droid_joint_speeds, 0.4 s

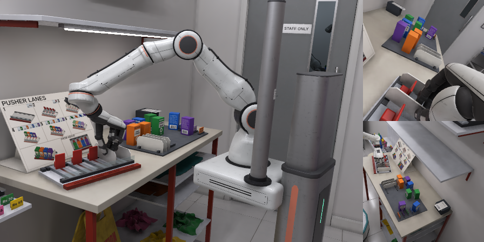R joints -43 40 83 -63 103 114, 555 279 74, 8 -6 -100, -3 -100 5, 0, tips 22 57 176, 33 77 178, 9 76 178, -14 61 79, -31 59 72. Torso joints 541. Base. Camera -509 1142 513, 61 -76 -22, -78 -63 5

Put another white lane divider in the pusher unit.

[-0.02, -0.02, 0.06, 0.01, -0.09, -0.01, 1.00, 0.000, 0.000, 0.000, 0.000, 0.000, 0.000, 0.000, 0.000, 0.000, 0.000, 0.000, 0.000, 0.000, 0.000, 0.000, 0.000, 0.000, 0.000, 0.000]
